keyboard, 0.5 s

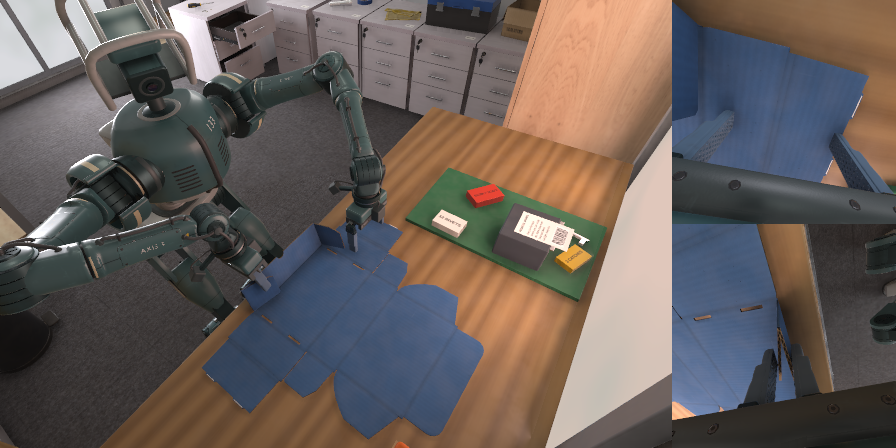R -210 710 478, 29 96 -3, -75 24 62, 18. L 39 752 654, 1 100 -1, 62 0 79, 110. Base. Camera 1587, -4 74 67, 100 6 0

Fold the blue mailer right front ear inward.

R> a8 r3 s27 k2 j2 z35
